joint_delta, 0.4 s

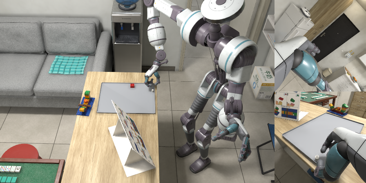R joints -1 96 -56 135 -51 -36 157, 284 -329 45, 8 47 -88, 98 -18 -1, 13, tips 24 34 133, 26 82 135, 9 54 93. L joints 31 17 35 138 -11 -78 94, 542 621 524, 96 21 -16, 22 -98 0, 119, tips 21 14 152, 30 -130 154, 6 -130 154. Torso joints 519. Base. Camera 1315 1076 1616, -39 -62 -68, -85 53 0

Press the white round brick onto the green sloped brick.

R506451520478554517432499t500500500i500500500m500500500 Lt500500500i500500500m500500500 B500500500
